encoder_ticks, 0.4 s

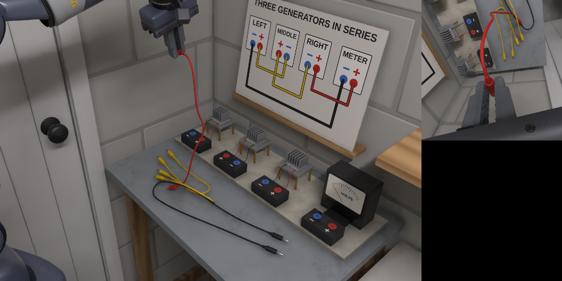R joints 32 21 55 10 88 -91, 502 -226 413, 32 1 -95, -82 50 -27, 11. Torso joints 526. Camera -298 -570 760, 79 26 -56, 32 -95 0
2410,2286,2673,2167,3055,1016,11,526

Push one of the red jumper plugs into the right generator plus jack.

2413,2246,2622,2169,3056,1012,0,526
